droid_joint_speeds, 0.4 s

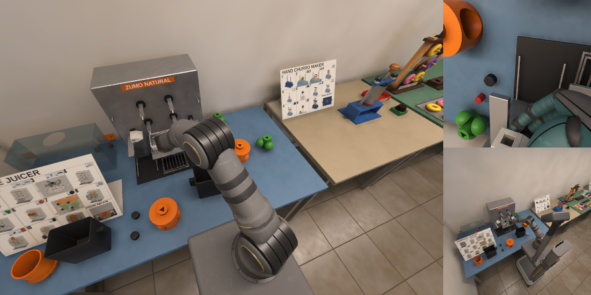R joints -21 41 3 94 -77 48 -59, 601 44 210, 76 -65 -1, 0 2 -100, 20, tips 12 23 105, 18 55 106, 4 56 105. Torso joints 577. Base. Camera 12 132 784, 60 -23 -77, -36 -93 0

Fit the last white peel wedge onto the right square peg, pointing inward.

[0.00, 0.00, 0.00, -0.01, 0.01, 0.00, -0.01, 0.94, 0.000, 0.000, 0.000, 0.000, 0.000, 0.000, 0.000, 0.000, 0.000, 0.000, 0.000, 0.000, 0.000]
